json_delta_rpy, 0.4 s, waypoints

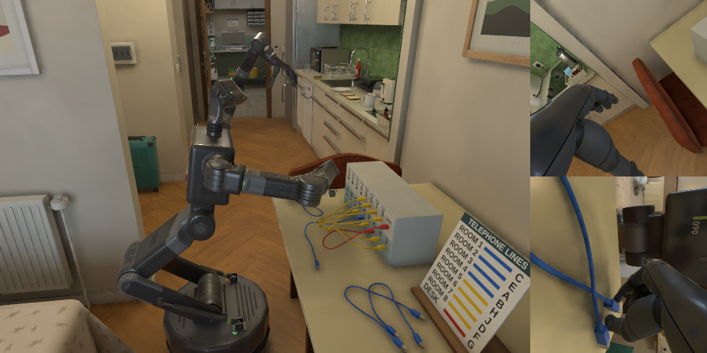R 386 38 808, -30 62 -73, -92 -38 5, 10, tips 15 29 125, 15 64 125, 6 44 74, -10 40 66, -22 39 59. L 399 301 1266, 0 0 -100, -100 0 0, 96, tips 15 12 123, 21 -106 124, 4 -106 125, -13 -107 122, -28 -104 102. Base. Camera 50 -1405 1557, 14 91 -40, 99 -16 -2

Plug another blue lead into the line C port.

{"right": {"position": {"x": 12.6, "y": 4.8, "z": -4.4}, "rotation": {"roll": 6.3, "pitch": -0.7, "yaw": -3.6}, "thumb": {"thumb_x": 0.5, "thumb_y": -0.5, "thumb_z": 0.1}, "index": {"index_x": -0.2, "index_y": 0.4, "index_z": 0.0}, "middle": {"middle_x": -0.1, "middle_y": -0.1, "middle_z": 0.0}, "ring": {"ring_x": 0.0, "ring_y": 0.1, "ring_z": 0.6}, "little": {"little_x": 0.3, "little_y": -0.2, "little_z": 0.6}}, "left": {"position": {"x": 0.5, "y": -0.3, "z": -0.4}}, "base": {"forward": 0.1, "left": 0.0, "turn_left": 0.0}}
